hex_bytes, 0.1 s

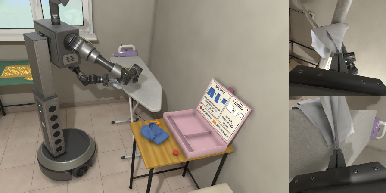R -25 926 1777, -7 69 72, -34 -70 63, 2. L -186 938 1747, 98 7 19, 4 -98 18, 2. Base. Camera 1049, 5 53 85, 100 -9 0

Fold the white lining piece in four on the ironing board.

8077EB8087F2800804F758017EB7FE7FB80382CFFF800800800
